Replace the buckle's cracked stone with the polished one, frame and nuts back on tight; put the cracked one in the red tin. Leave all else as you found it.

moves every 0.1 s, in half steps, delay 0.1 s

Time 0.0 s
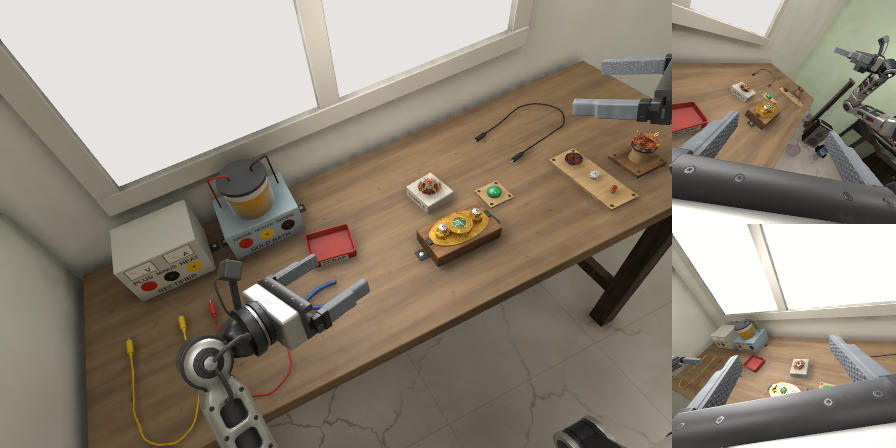C550 R573596381423526558562508578110e663637351 L479629334573521565568466435110e468661249

hold
R500494500 L500494500
R500480500e500482500 L500482500e500482500
R500466500e500464500 L500466500e500464500
R500454500e499456502 L500454500e499456502
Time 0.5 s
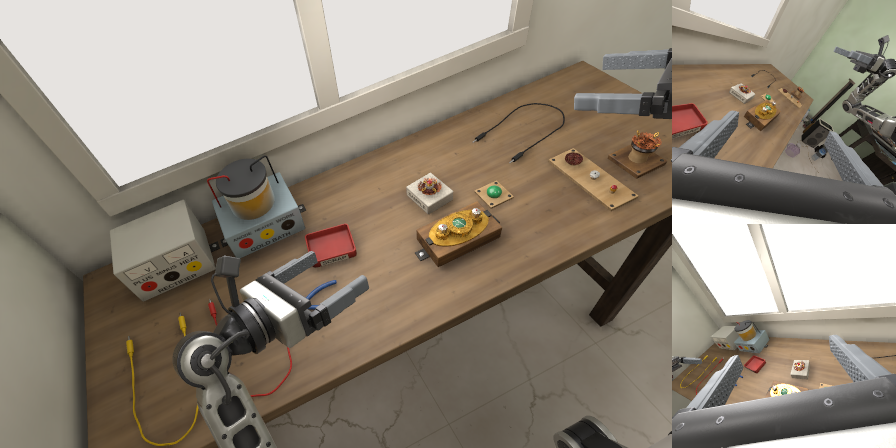C550 R573592381423526558562508578110e662632351 L479624334573521565568466435110e468657249

R500452500e497454503 L500452500e497456503
R500456500e499458502 L500456500e499458502
R500460500e500460500 L500460500e500460500
R500470500e504466495 L500468500e503464497
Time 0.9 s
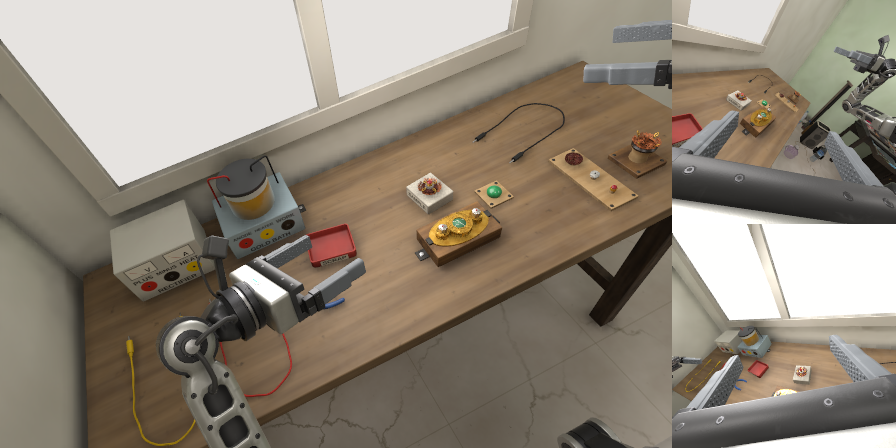C550 R573583381423526558562508578110e662625352 L479615334573521565568466435110e468649250

R500484500e505480494 L500484500e504478495
hold
hold
hold
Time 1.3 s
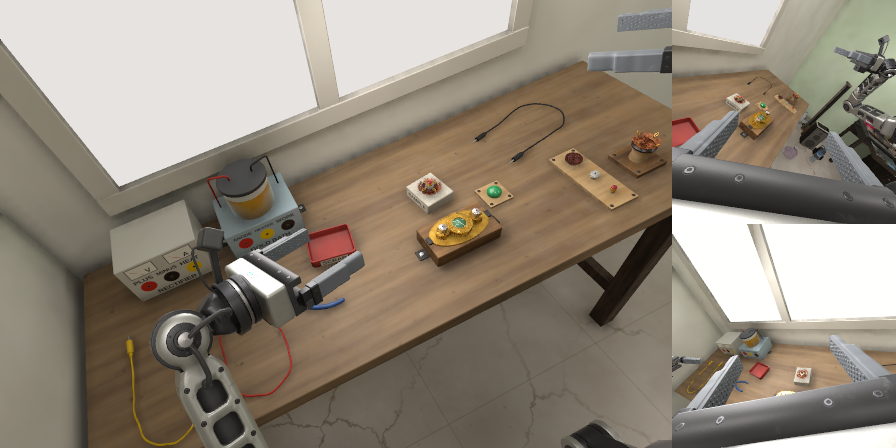C550 R573580381423526558562508578110e663620351 L479612334573521565568466435110e468644249

hold
hold
B507500503
B520500508
B535500513
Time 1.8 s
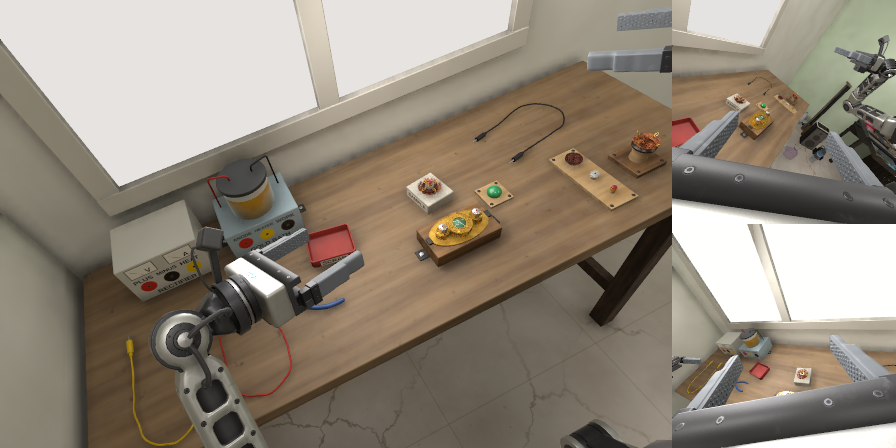C550 R572579382422525558561508579110e660620355 L478612335572521566568466435110e467644251

B547501518
B554501521
B554501521
L500500500 B549501518
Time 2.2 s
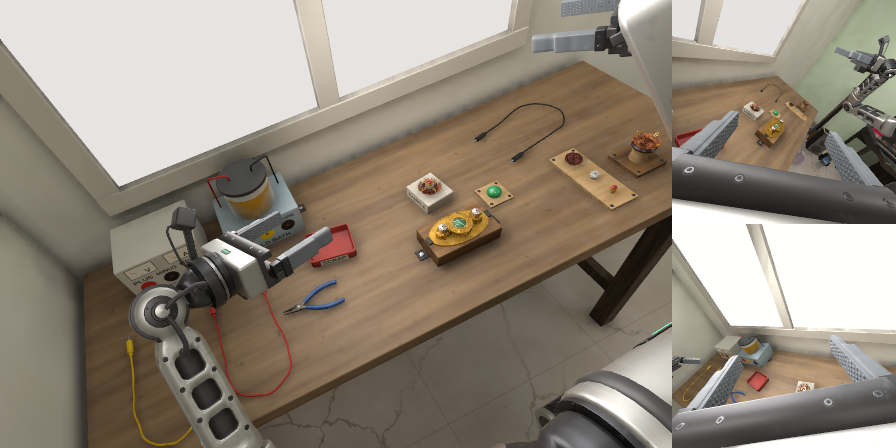C550 R555580401419526553557508582110e644620380 L464612349569521570572466439110e458644264

B538501515
B524500510
hold
hold
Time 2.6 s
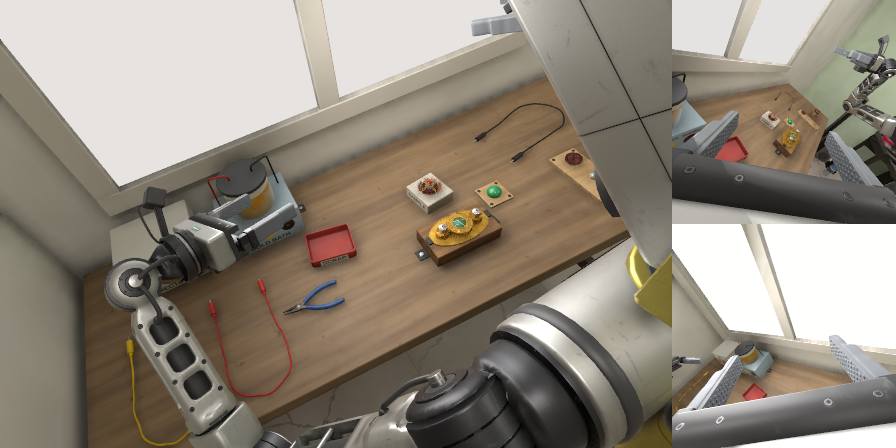C550 R543580413417526550553508584110e635620393 L454613358566521572574466442110e452644271

hold
hold
hold
hold
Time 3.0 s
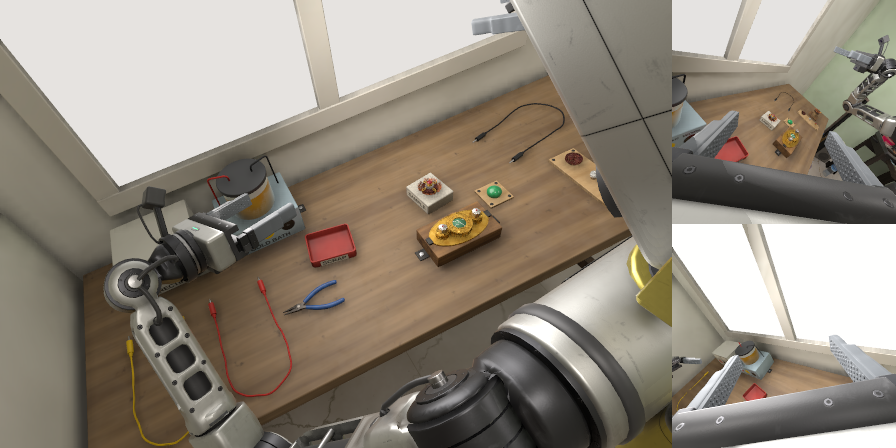C550 R543580412417526550553508584110e636620392 L455612357566521572574466442110e453644271

hold
R497502500497500500500
R491510498492500501500
R480526496480500498500e490500505
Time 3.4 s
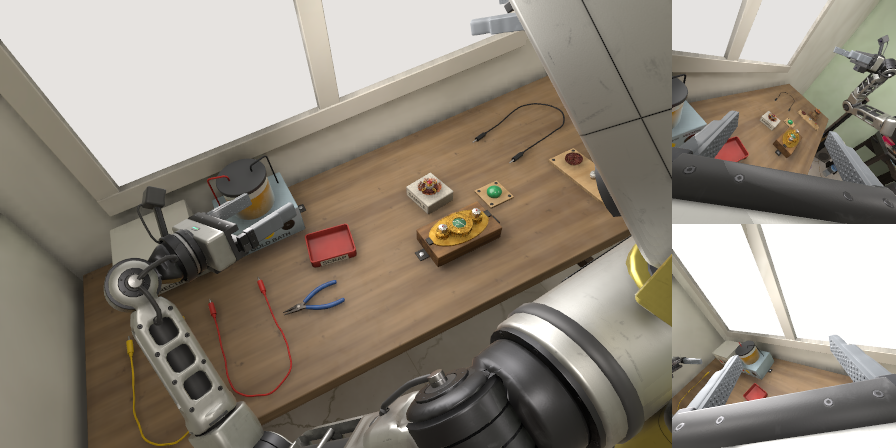C550 R543580412417527549553510584110e635620392 L455612357566521572574466442110e453644271

R468544491466500496500e482498508
R457560486453500496500e472498510
R448574478444502494500e463498512
R446586468437506487500e456496514
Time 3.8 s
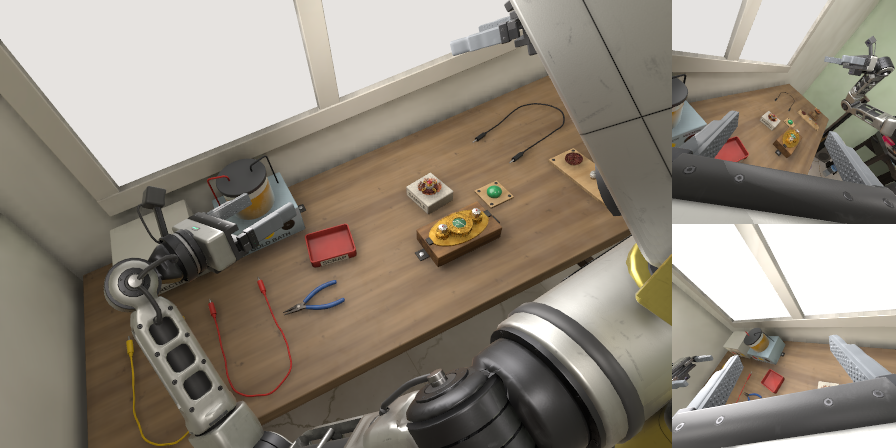C550 R533593409419544538555536576110e629620394 L455612357566521572574466442110e453644271

R444598458431512482500e450492514
R446606450430518476500e446490513
R455608442433524467500e446490513
R468608440438528461500e443484511
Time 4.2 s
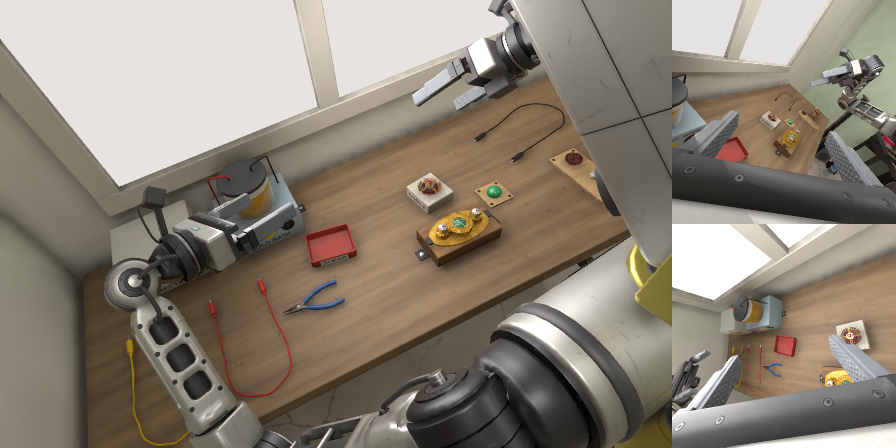C550 R522616398433573516571556542110e617618397 L455612357566521572574466442110e453644271

R479606442445534457500e442482508
R492600445455540455500e442482505
R503590452466542454500e446478503
R512578460476542455500e451476502
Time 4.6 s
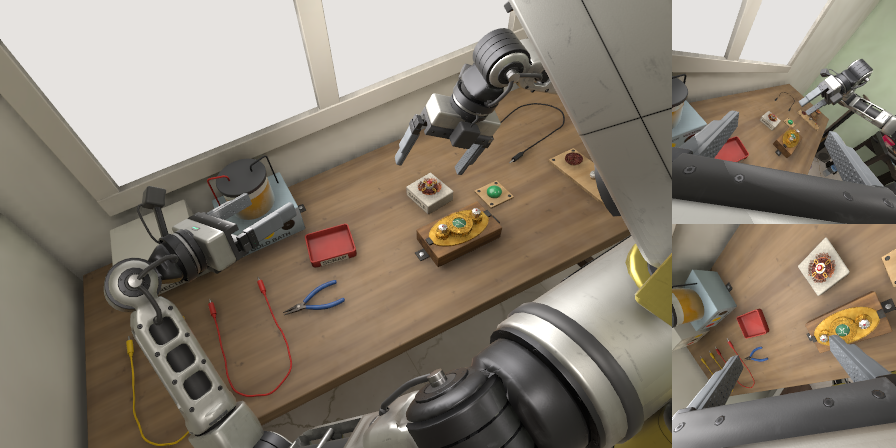C550 R519639386465594501594535500110e605614399 L455612357566521572574466442110e453644271

R518566471485540457500e457480500
R521554479491536462500e462482498
R519540485497530470500e470486498
R516528490500522479500e476488497
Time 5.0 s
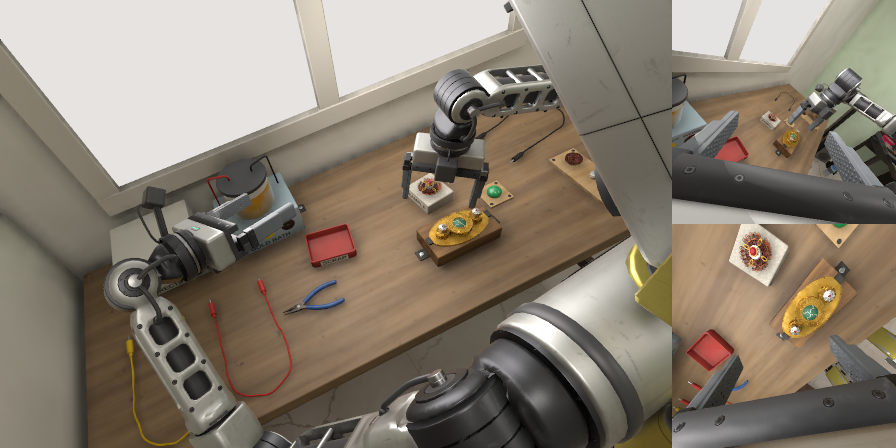C550 R524651381493600499596506472110e596610399 L455612357566521572574466442110e453644271

R512518495500514484500e487490499
R504508498501508493500
hold
hold
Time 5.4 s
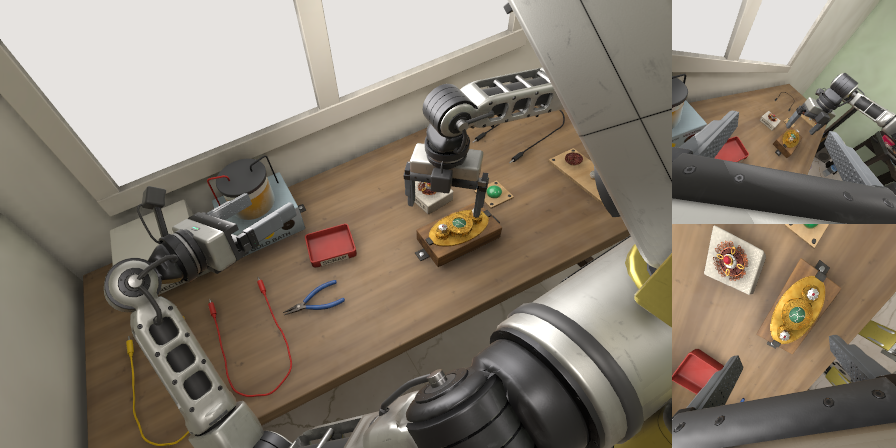C550 R525654380500600500593500464110e594609398 L455612357566521572574466442110e453644271

hold
R501524498500522500460
R501548498500544500460
R501558498499552502460
R501556498500550500461
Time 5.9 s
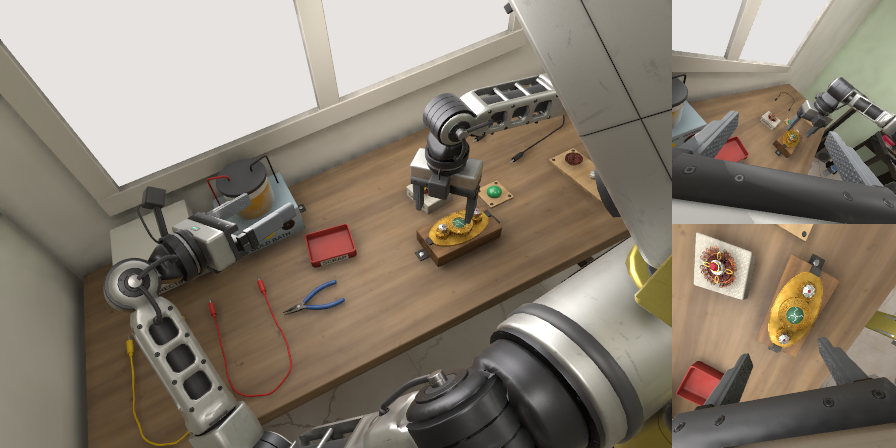C550 R525660380500600500584500445070e595613398 L455612357566521572574466442110e453644271

R501546498500532500500
R500532500500512500500
R500518500500504500500
hold
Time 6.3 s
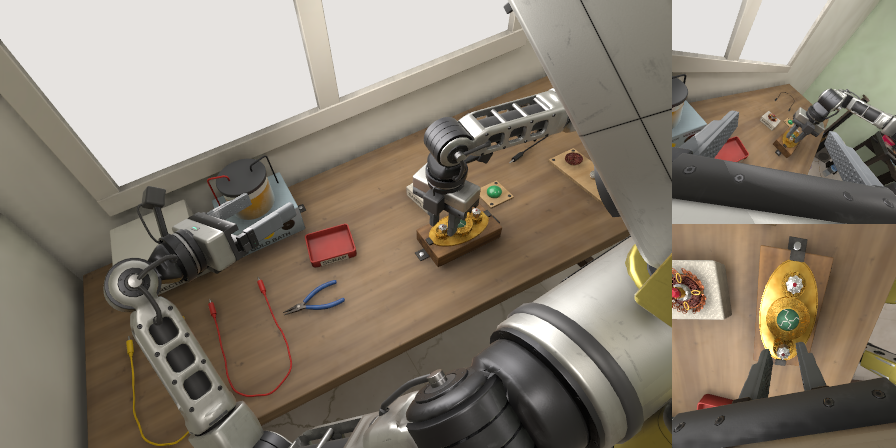C550 R525669380500600500571500430031e595617397 L455612357566521572574466442110e453644271

R500500500
hold
R500500500500500500469
hold
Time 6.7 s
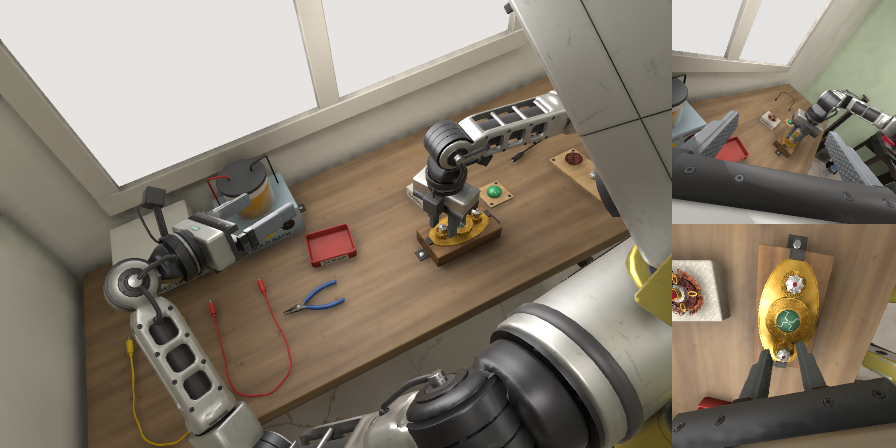C550 R525670380500600500571500429015e595618397 L455612357566521572574466442110e453644271

hold
hold
R500500500500490500500
R500500500500450500500
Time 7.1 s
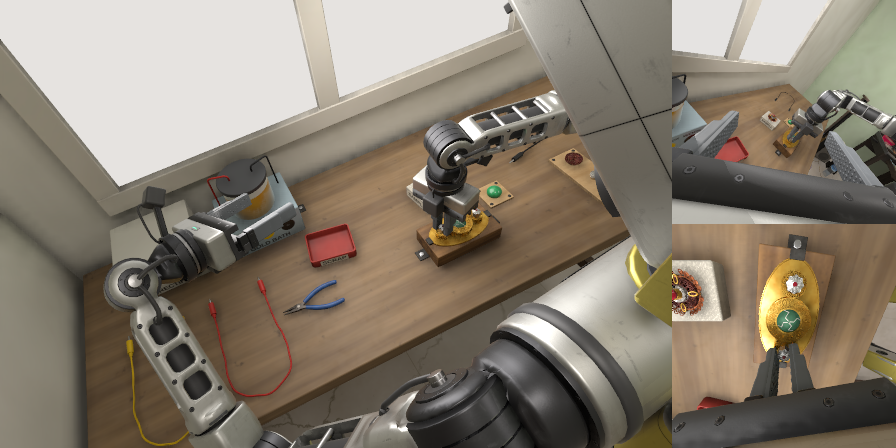C550 R525670380500600500573500431015e595618397 L455612357566521572574466442110e453644271

R500500500500406500500
R500500500500386500500
R500500500500382500500
R500500500500382500500
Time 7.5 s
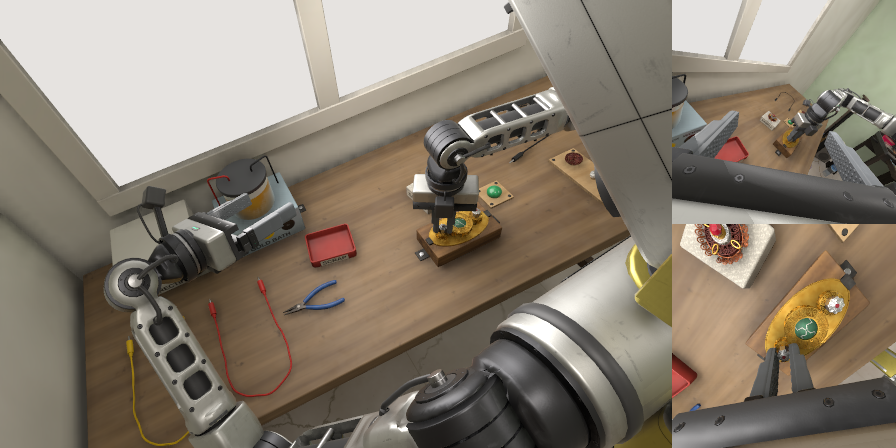C550 R525670380500600500600500504015e595615397 L455612357566521572574466442110e453644271

R500500500500384500500
R500500500500384500500
R500500500500382500500
R500500500500382500500
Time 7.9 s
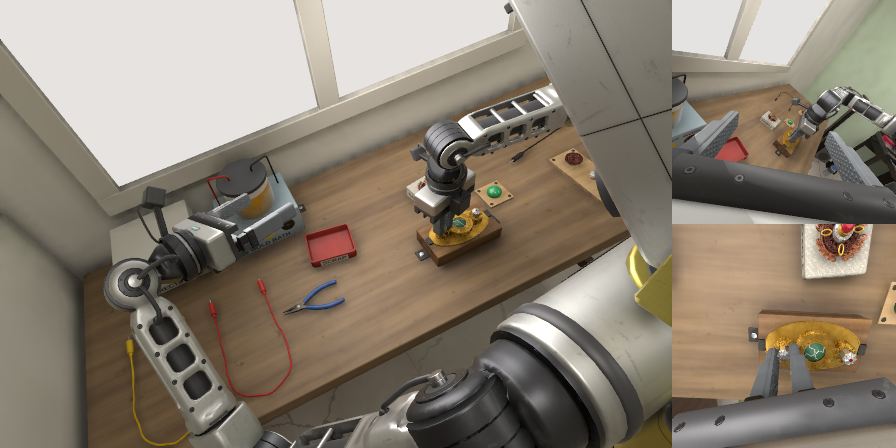C550 R525670380500600500560500580015e595612398 L455612357566521572574466442110e453644271

R500500500500382500500
R500500500500382500500
R500500500500382500500
R500500500500382500500
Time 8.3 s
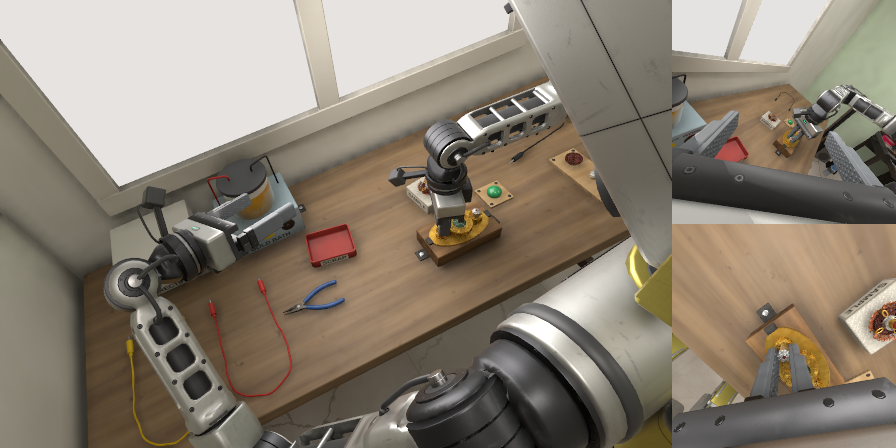C550 R525670380500600500474500597015e595610398 L455612357566521572574466442110e453644271

R500500500500382500500
R500500500500382500500
R500500500500384500500
R500500500500384500500
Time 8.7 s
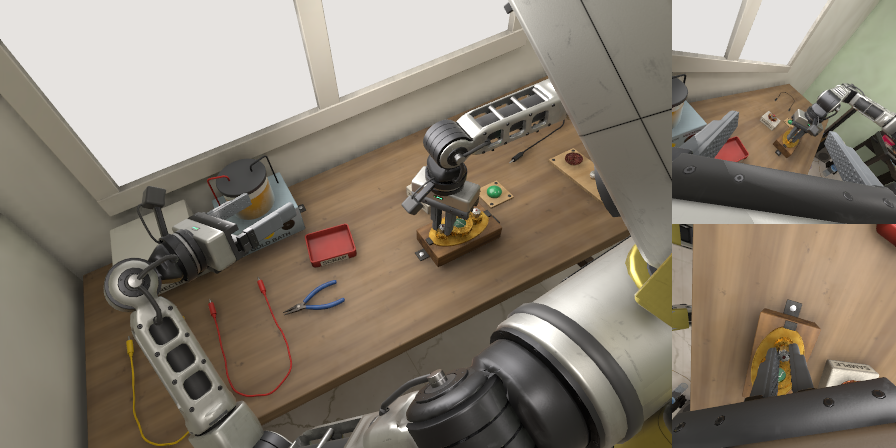C550 R525670380500600500409500541015e595608399 L455612357566521572574466442110e453644271

R500500500500382500500
R500500500500382500500e499484502
R500500500500382500500
R500500500500382500500
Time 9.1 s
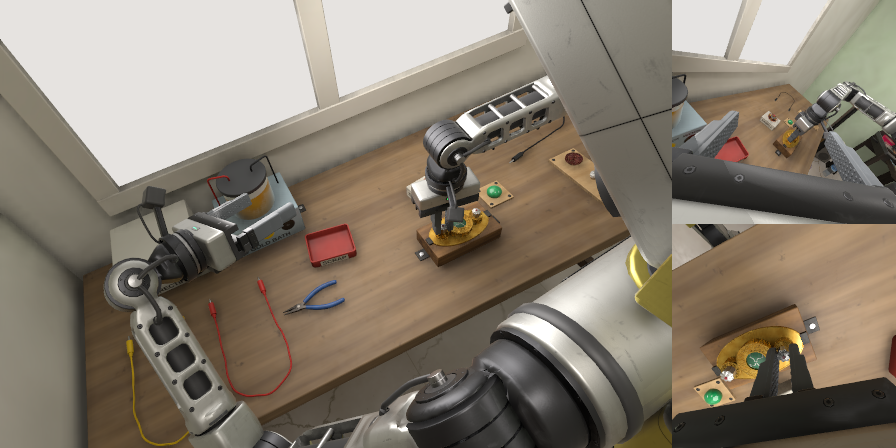C550 R525670380500600500411500454015e594606399 L455612357566521572574466442110e453644271

R500500500500382500500
R500500500500382500500
R500500500500390500500
R500500500500432500500
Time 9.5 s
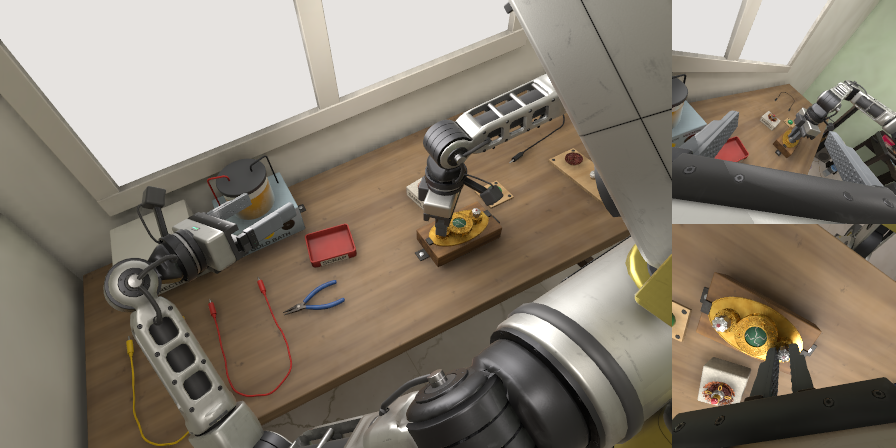C550 R525670380500600500479500402015e594605399 L455612357566521572574466442110e453644271

hold
hold
R500500500500500500500
R500500500500500500510
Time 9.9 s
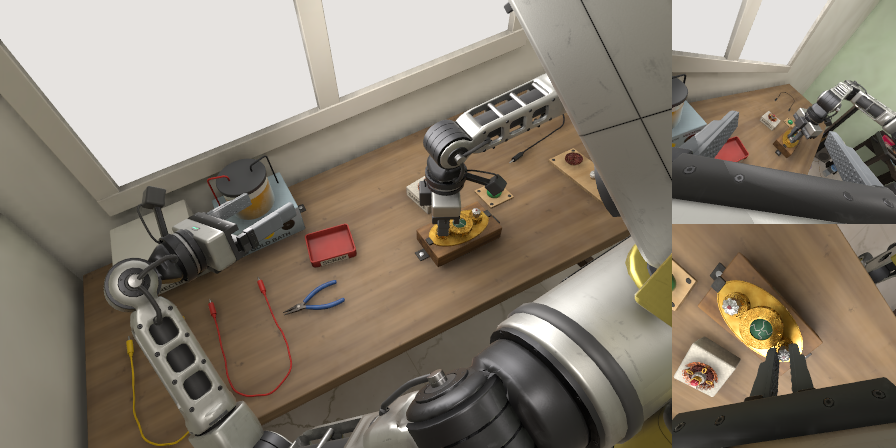C550 R525670380500600500489500401015e594605399 L455612357566521572574466442110e453644271

hold
hold
hold
R500500500500508500500
R500500500500550500500
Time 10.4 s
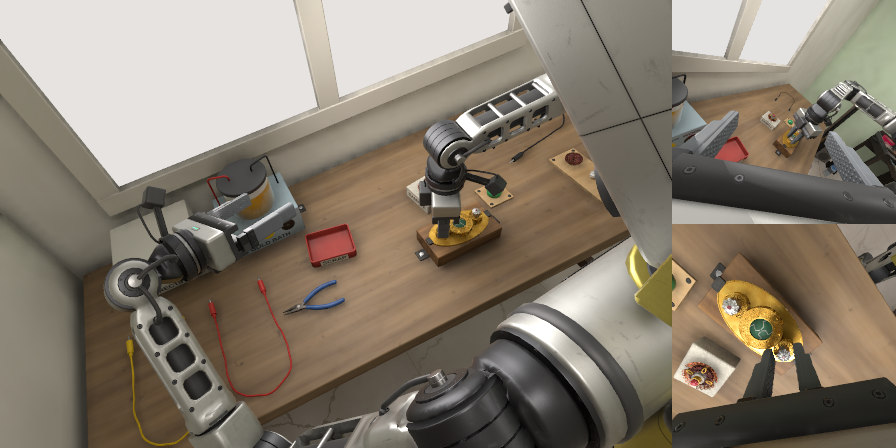C550 R525670380500600500488500401025e594605399 L455612357566521572574466442110e453644271

R502500501500594500500
R502500501500614500500
R500500500500616500500
R500500500500616500500
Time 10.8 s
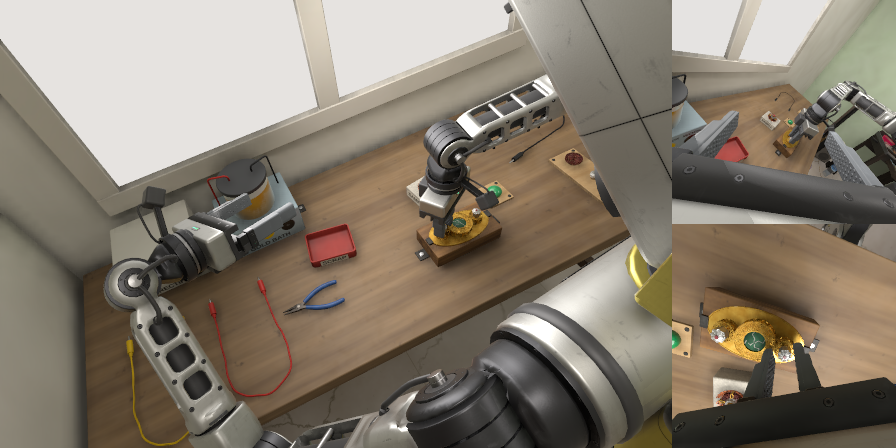C550 R525670380500600500427500432025e594606399 L455612357566521572574466442110e453644271

R500500500500618500500
R500500500500618500500
R500500500500618500500e500500500
R500500500500618500500
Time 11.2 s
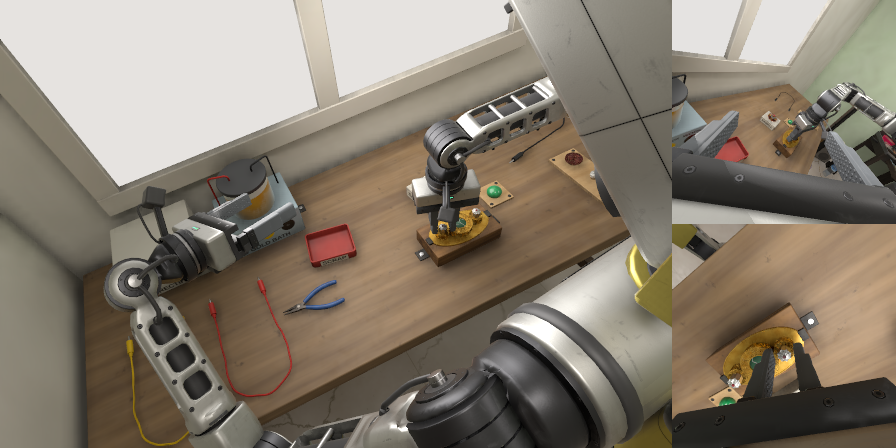C550 R525670380500600500401500514025e595607399 L455612357566521572574466442110e453644271

R500500500500618500500
R500500500500618500500
R500500500500616500500
R500500500500616500500
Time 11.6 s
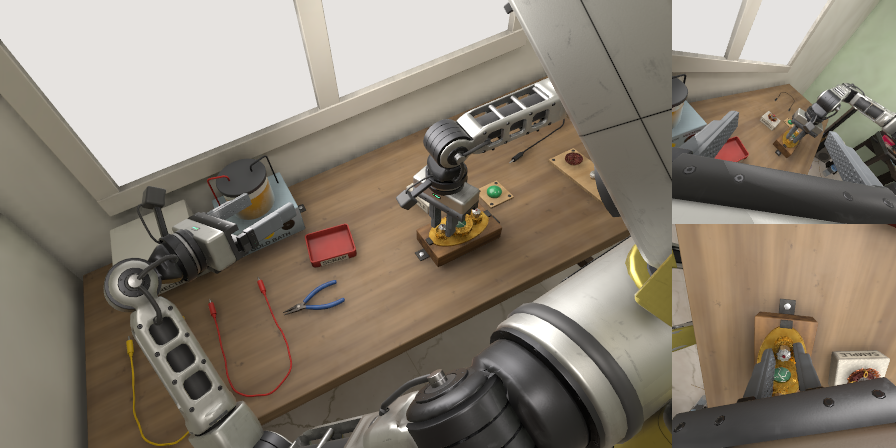C550 R525670380500600500440500580025e595609399 L455612357566521572574466442110e453644271

R500500500500618500500
R500500500500618500500
R500500500500618500500
R500500500501618498500
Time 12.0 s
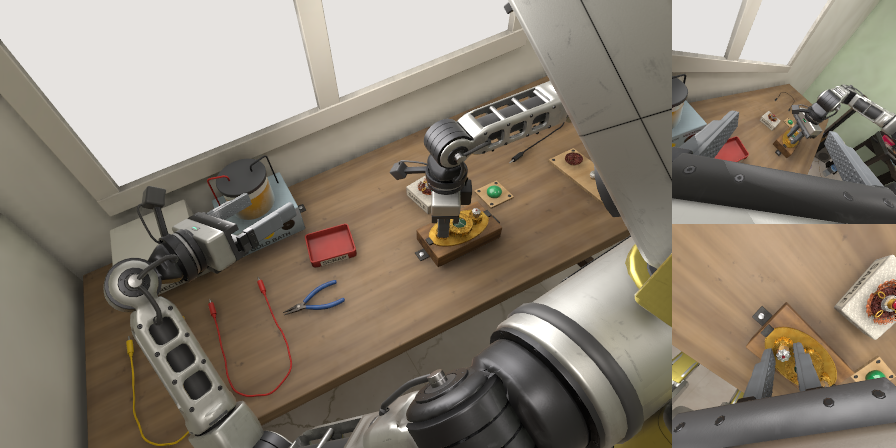C550 R525670380500600499536501593025e595612398 L455612357566521572574466442110e453644271

R500500500501618498500
R500500500500616500500
R500500500500616500500
R500500500500618500500
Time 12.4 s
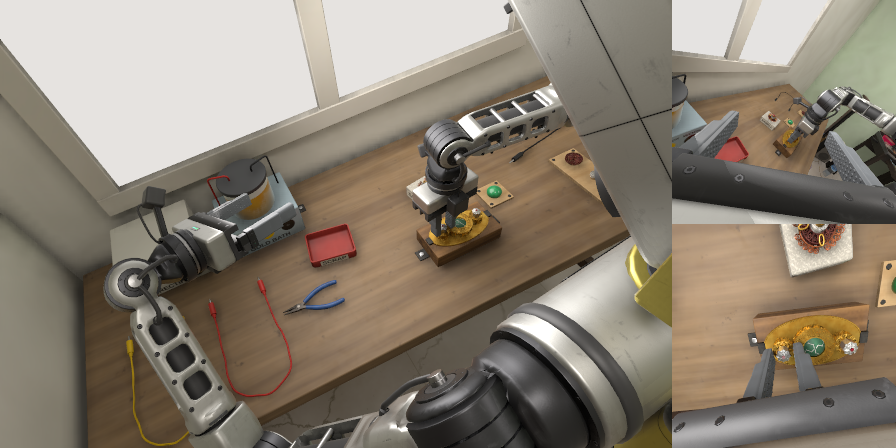C550 R525669380500600500595500530025e595614398 L455612357566521572574466442110e453644271

R500500500500610500475
R500500500500568500500
hold
hold
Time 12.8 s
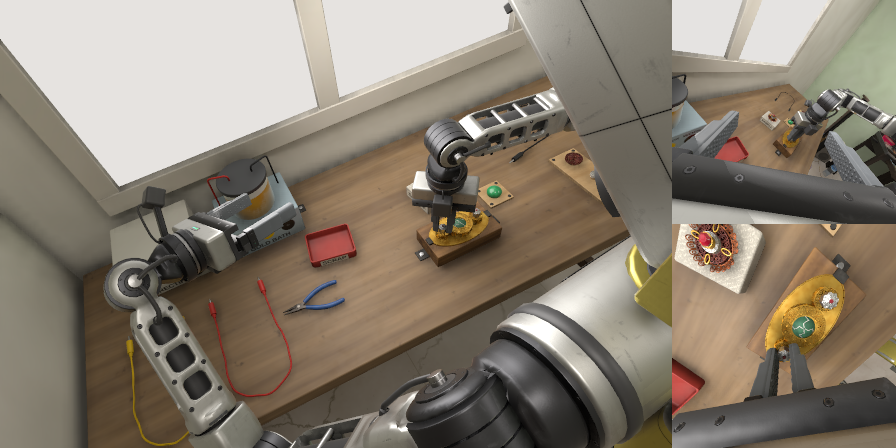C550 R525669380500600500595500469015e596616397 L455612357566521572574466442110e453644271

R500500500500492500500
R500500500500450500500
R500498500500406500500
R501498498500386500500
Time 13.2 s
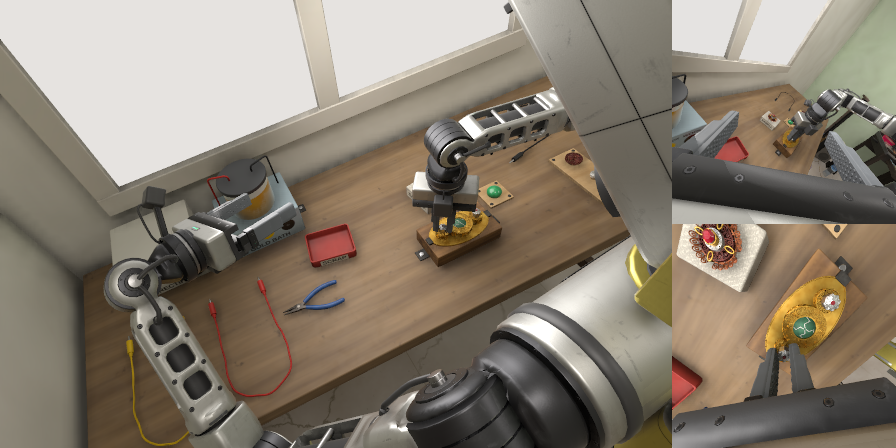C550 R525669380500600500600500493015e595615397 L455612357566521572574466442110e453644271

R501496498500384500500
R501494498500382500500e499476504
R501494498500382500500
R503492500500382500500
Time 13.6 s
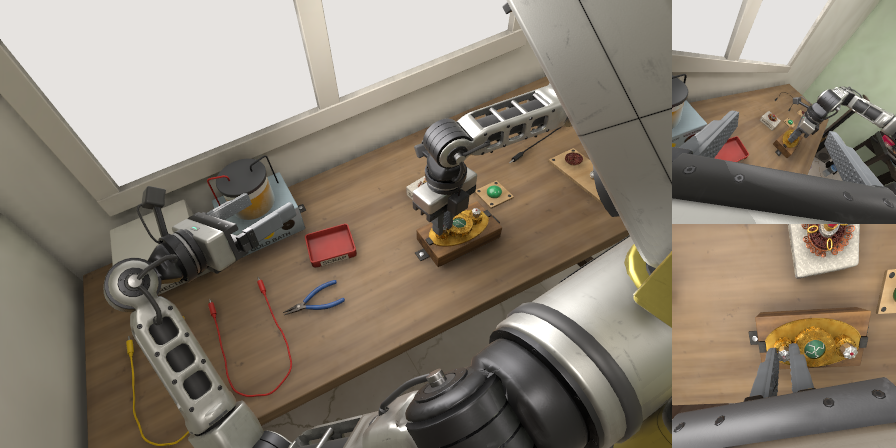C550 R525669380500600500568500573015e595611398 L455612357566521572574466442110e453644271

R503492500500382500500
R503494500500384500500
R503494500500384500500
R503494500500382500500
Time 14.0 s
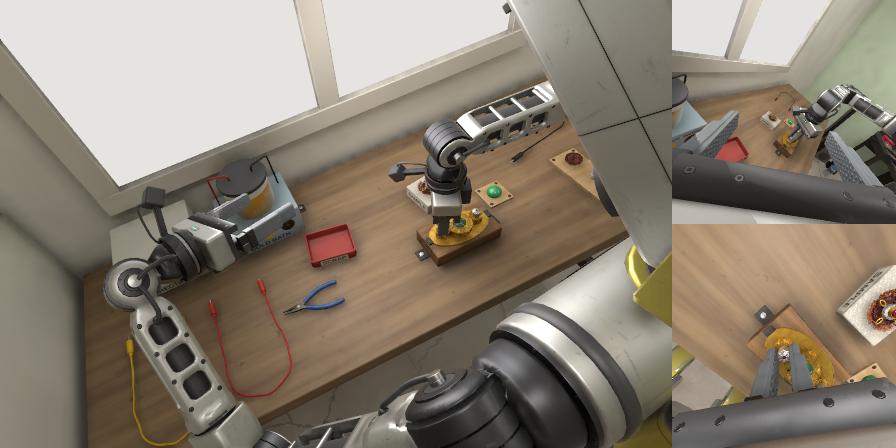C550 R525669380500600500486500599015e595610398 L455612357566521572574466442110e453644271

R502494501500382500500
R503494503500382500500
R503494503502382501500
R503494503502384501500
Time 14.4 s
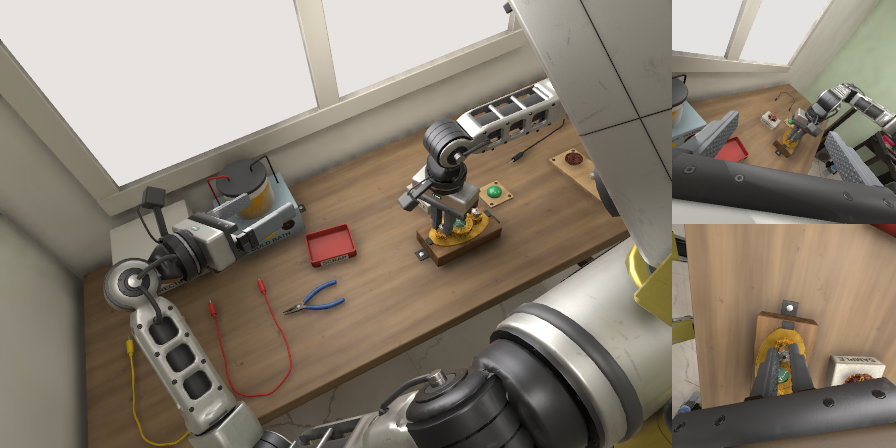C550 R525669380500600499413500550015e595608399 L455612357566521572574466442110e453644271

R502494501503384500500
R500494503503382500500
R500494503500382500500
R500494503500382500500
